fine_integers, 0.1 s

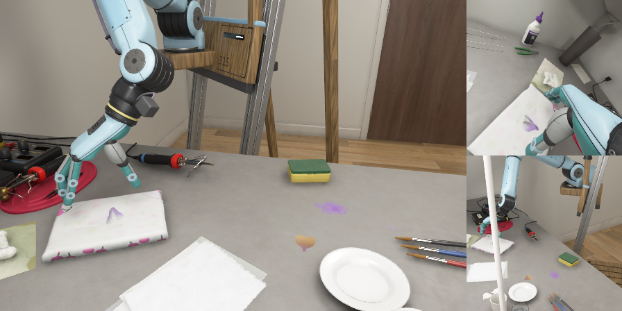R 615 470 839, 0 0 -100, 100 -8 0, 96, tips 15 -12 123, 21 106 124, 4 106 125, -12 106 122, -28 104 102. Camera 668 1050 1155, -45 -78 -43, -86 51 -2
61450,47045,83850,-23078,-21283,-29,9600,1526,-1201,12306,2103,10615,12405,393,10624,12492,-1228,10628,12182,-2814,10406,10241

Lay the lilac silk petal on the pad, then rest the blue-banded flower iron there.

61024,46622,83873,-22876,-21467,41,9600,1525,-601,12406,2109,10398,12465,393,10324,12492,-1224,10489,12176,-2813,10195,10347
